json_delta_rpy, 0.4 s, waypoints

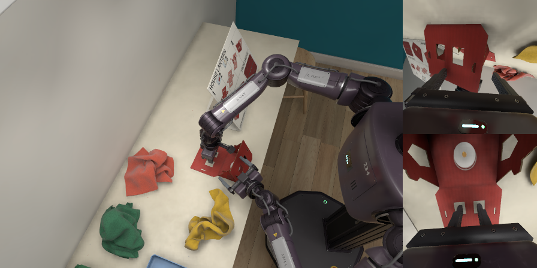R 577 -169 23, 0 0 -100, 31 95 0, 33. L 491 -87 85, 60 -70 -39, 68 70 -21, 108. Base. Camera 505 362 1130, 10 -50 -86, -99 -9 -7

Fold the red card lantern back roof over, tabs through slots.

{"right": {"position": {"x": 0.9, "y": -1.4, "z": -13.0}, "rotation": {"roll": 0.0, "pitch": 0.1, "yaw": -0.3}, "grip": 0.25}, "left": {"position": {"x": 3.2, "y": -2.0, "z": 0.6}, "rotation": {"roll": 0.0, "pitch": 0.1, "yaw": -0.5}}, "base": {"forward": 0.1, "left": 0.1, "turn_left": 0.0}}
